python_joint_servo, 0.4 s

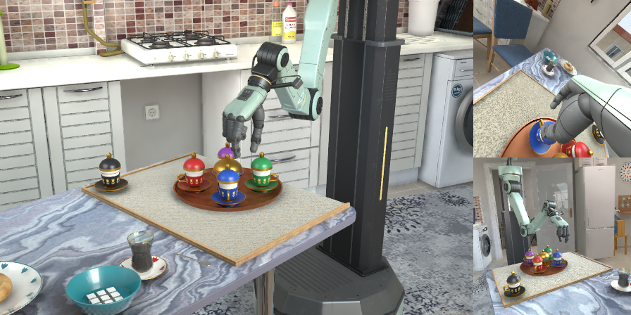R joints -32 18 113 -11 -94 14, 575 287 180, 2 1 -100, 97 24 2, 26, tips 20 25 149, 20 87 150, 7 52 89, -13 49 79. Torso joints 616. Base. Camera 1379 1518 671, -50 -80 -33, -85 53 0
arm.servo_j([-0.562, 0.314, 1.976, -0.194, -1.645, 0.238])
arm.gripper.move(0.026)
arm.move_thumb(0.020, 0.025, 0.149)
arm.move_index(0.020, 0.087, 0.150)
arm.move_middle(0.007, 0.052, 0.089)
arm.move_ring(-0.013, 0.049, 0.079)
torso.move(0.616)
base.move(0.000, 0.000, 0.000)

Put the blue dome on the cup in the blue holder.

arm.servo_j([-0.734, 0.383, 1.952, -0.295, -1.723, 0.351])
arm.gripper.move(0.030)
arm.move_thumb(0.020, 0.022, 0.148)
arm.move_index(0.020, 0.090, 0.150)
